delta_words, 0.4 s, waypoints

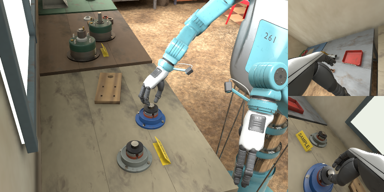R 52 666 909, -4 100 -3, -84 -5 -55, 23, tips 15 27 124, 21 65 125, 4 65 126. L 259 539 488, 0 100 0, 32 0 95, 96, tips 15 12 123, 21 -106 124, 4 -106 125. Base. Camera 760, 2 58 82, 100 -3 0

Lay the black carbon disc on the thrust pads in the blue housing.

R left 39 up 73 away 25 open 44t500476500i500525500m500525500 L right 0 B500500500
